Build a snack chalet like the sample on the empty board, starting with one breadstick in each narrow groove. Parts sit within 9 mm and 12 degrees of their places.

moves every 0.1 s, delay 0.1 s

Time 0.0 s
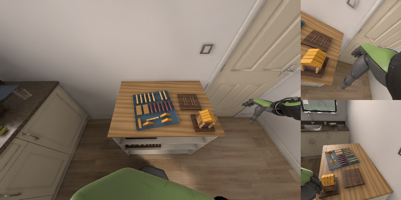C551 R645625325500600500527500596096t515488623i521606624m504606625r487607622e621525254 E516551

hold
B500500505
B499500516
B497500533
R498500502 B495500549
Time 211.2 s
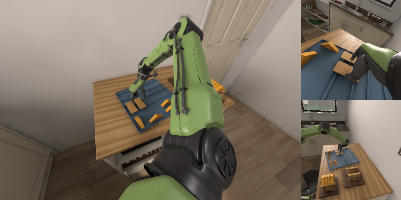C546 R486619360511597480417498445036t515512624i515582625m506543574r490541566e534527345 E448546

R500511500503500501500
R500509500502500501500
R500510500502500500500
R500511500
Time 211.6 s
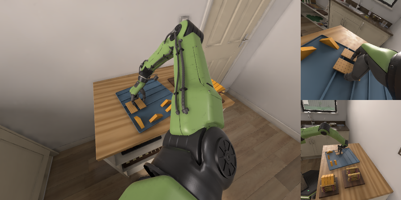C546 R486623361509598484417498445036t515512624i515581625m506543574r490541566e534528346 E448546

R500511501502500499500i500502501
Ri499502501
hold
R501510501501501497500i499503502
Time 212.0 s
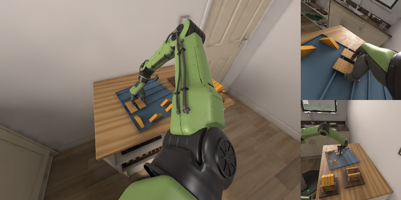C546 R485622361506599486417497444036t515511624i516581624m506543574r490541566e535528346 E448546

R500510501
R500511501
R499510501500500497500
R499500502498500498500
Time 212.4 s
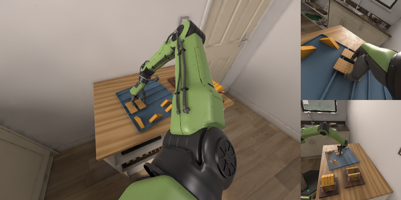C546 R485623361506599486417497445036t515511624i515581626m506543574r490541566e536529346 E448546

R498489502496500499500i500503500
R497481502495500499500
R498479501496499498500i501499499
R499487500
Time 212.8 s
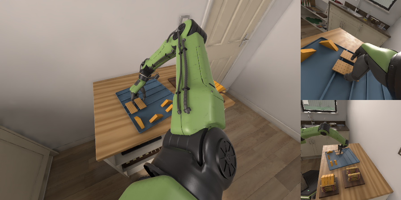C546 R486619360506598481417495445037t515511624i515584626m506543574r490541566e537527344 E448546

hold
hold
R501500500
R501500499
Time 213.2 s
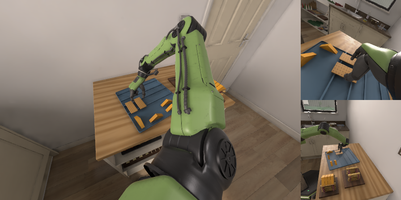C546 R485615361508597479417495444036t515511624i515583625m506543574r490541566e536526344 E448546

R502506499500501498500
R503513500501501496500
R502516500502500497500
R501515500503500500500
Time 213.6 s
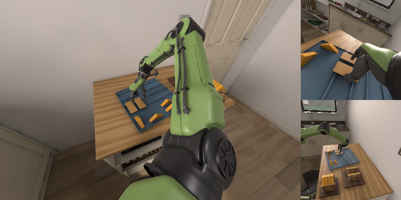C546 R486618361510597479416497445036t515511624i515583625m506543574r490541566e534527345 E448546

R501512499503500501500
R501510499503501501500
R500508499
R500506499502500500500
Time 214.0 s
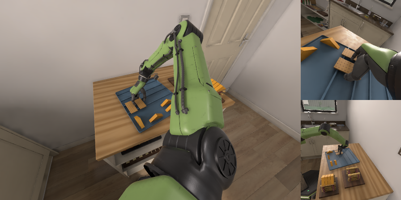C546 R486623361510598483416499445036t515511624i515583625m506543574r490541566e534529345 E448546

R500504500
hold
hold
hold
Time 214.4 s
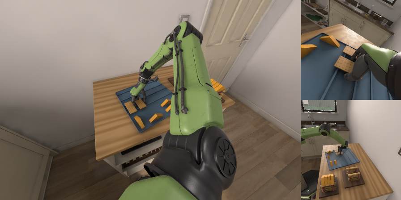C546 R487625361510598484416500445036t515511624i515583625m506543574r490541566e534529346 E448546

hold
Rt500504500i500496500
Rt500505500i500495500
Ri500495500
Rt500504500i500495500
Rt500504500i500495500
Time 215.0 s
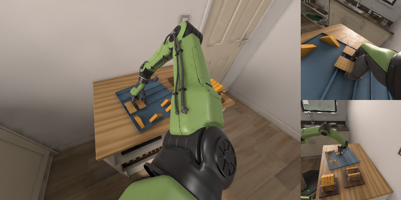C546 R487625361510598484416500445029t515516624i516577625m506543574r490541566e534529346 E448546

hold
Rt500502500
Rt500505499i500495499m500500497r500500497
hold
Rt500506499i500494499m500500497r500500497
Rm500500497r500500497
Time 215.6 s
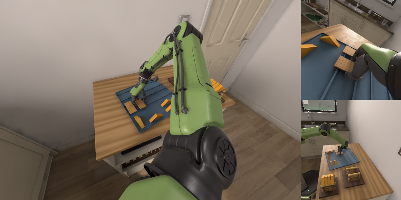C546 R487625361510598484416500445026t515518624i515574625m506543572r490541563e534529346 E448546

Rm500500497
Rm500500497r500501498
hold
hold
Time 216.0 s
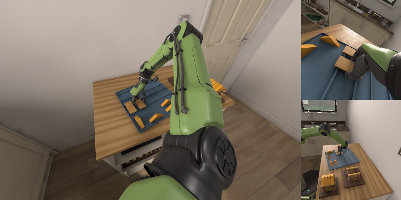C546 R487625361510598484416500445026t515518624i515574625m506544568r490541560e534529346 E448546

R501491501498501500500
R504483503495503500500
R510480508492507500500
R518483513491512501500
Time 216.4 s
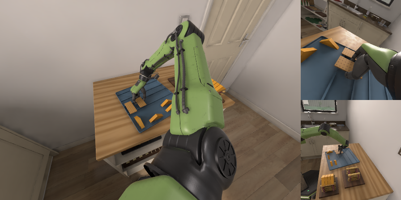C546 R488621362510597479415497448026t515518624i515574625m506543567r490542560e535529345 E448546

R522486518490515502500
R524489519491516503500
R525491520492516504500
R526491520493516504500
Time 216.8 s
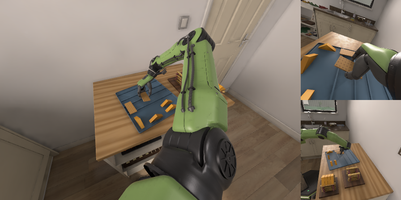C546 R496616368500594466406488468026t515518624i515574625m506543567r490542560e546533345 E448546

R527492521493516503500
R528492522493516502500
R530492523493516501500
R531492524494517501500
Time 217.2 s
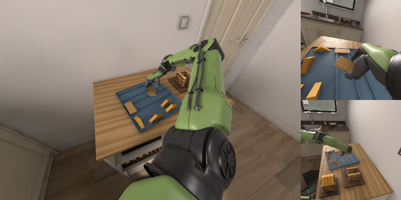C546 R507612377487590458402482492026t515518624i515574625m506543567r490542560e557540343 E448546

R532492524495517500500
R533490524496517499500
R533490524497517498500
R533490524497518498500
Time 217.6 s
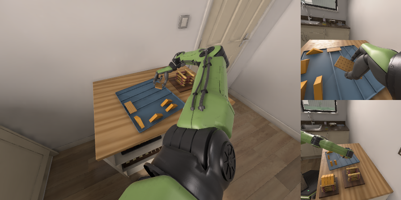C546 R521607387476587456403482518026t515518624i515574625m506543567r490542560e563546341 E448546

R532490524498518497500
R532490524499518496500
R531490524500517495500
R530491523500517494500
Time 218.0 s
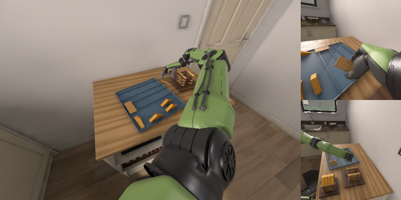C546 R534603398469587461410487542026t515518624i515574625m506543567r490542560e566548340 E448546

R529491522501517493500
R529491522501517493500
R528490521502517493500t499505500m500501499r500500499
R528490521503516493500
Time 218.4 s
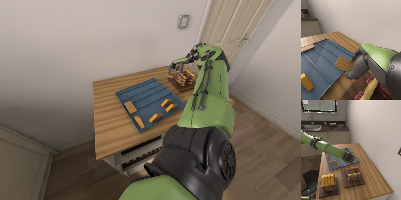C546 R546599407468590469423494563026t515518624i515574625m506544567r490542560e566549340 E448546

R527491521503516492500
R526492520503516491500
R525492520503515491500
R525493519504515491500
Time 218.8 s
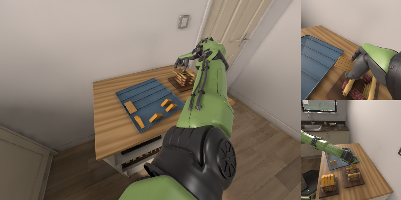C546 R558596416473594480439500579026t514518624i515574625m506544566r490542559e564549341 E448546

R525495519505515491500
R524497519505514491500
R519503515504511493500
R512508510503508496500
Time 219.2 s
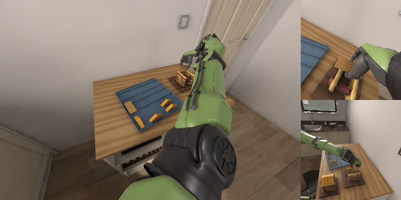C546 R568594424482598491456501590026t514518624i515574625m506544566r490542559e562550342 E448546

R507508505
hold
hold
hold
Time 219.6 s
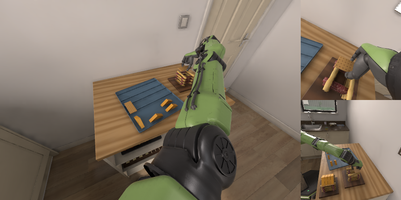C546 R571597426483598493461500592026t514518624i515574625m506544566r490542559e563551342 E448546

R499505500500500500500
R500511501
R500512500
R500509500501500499500
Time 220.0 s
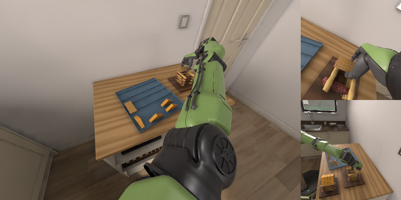C546 R571600426484598494461500592026t514518624i515574625m506544566r490542559e563551342 E448546

R500507500e502499499
R500505500t501506499
R500504500
hold
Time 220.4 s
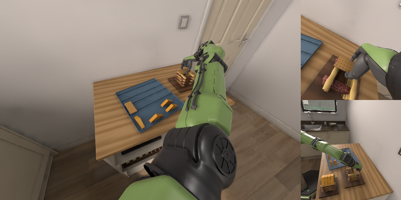C546 R571603427484599494461499592026t514518624i515574625m506544566r490542559e564552341 E448546

hold
R500499499
hold
hold
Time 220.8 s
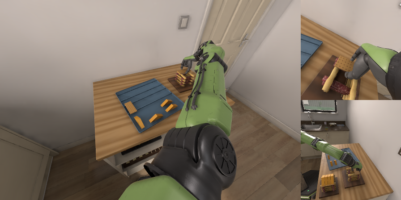C546 R571603427484599494461499592026t514518624i515574625m506544566r490542559e564552341 E448546

hold
R500500499
hold
hold
hold
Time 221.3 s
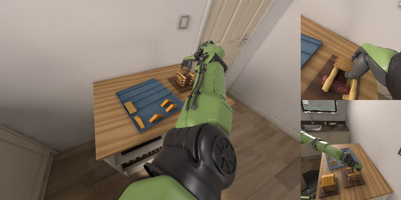C546 R571603427484599494461499592026t514518624i515574625m506544566r490542559e564552341 E448546

Rt500503500i500497500
Rt501500500i500499500
Rt500498500i500501500
Rt500497500i500503500
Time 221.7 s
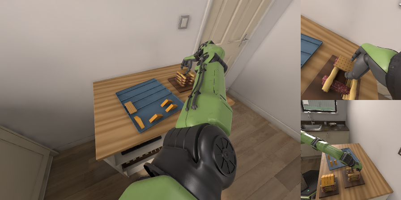C546 R571604427484599494461499592027t515517624i515575625m506544566r490542559e564552341 E448546

Rt500496500i500504500
Rt500496500i500505500m500500502r500499502
Rm500499505r500499504
Rm500499505r500499505
